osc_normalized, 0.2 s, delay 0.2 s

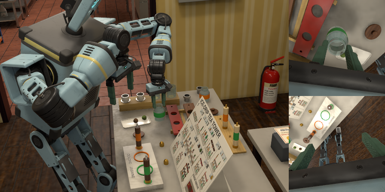R 399 -166 435, 0 0 -100, 0 -100 0, 110. L 313 277 130, 0 0 -100, -62 -78 0, 40. Base. Camera 1054 -1128 1055, -44 76 -48, 88 48 -6

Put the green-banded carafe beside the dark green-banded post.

[0.000, 0.000, 0.000, 0.000, 0.000, 0.000, -1.00, -0.002, 0.002, 0.037, 0.000, 0.000, 0.000, 0.42, 0.000, 0.000, 0.000]
